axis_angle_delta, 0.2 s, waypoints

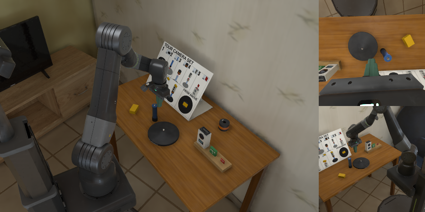R 479 251 174, 0 -1 -100, -18 98 0, 0. Base. Camera -45 -709 1165, 35 65 -68, 88 -48 0

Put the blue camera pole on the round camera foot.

position: 0.3 2.8 -0.6; rotation: 0.25 -0.12 0.96 1.6; gripper: 4.0
base: 0.0 0.0 0.0
